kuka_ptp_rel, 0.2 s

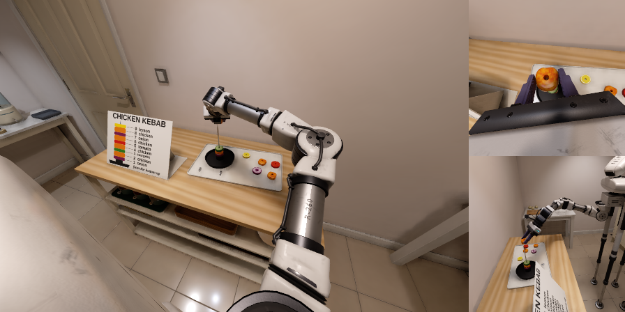R joints 1 107 -90 81 70 -62 -125, 817 466 269, 61 40 -68, 55 -83 0, 44. Torso joints 624. Base. Camera 244 43 607, 67 39 -63, 50 -86 0

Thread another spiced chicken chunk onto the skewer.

PTP_REL {A1 -1.27, A2 -1.01, A3 -0.69, A4 -1.39, A5 -0.92, A6 0.53, A7 0.02}
GRIP(39.7)
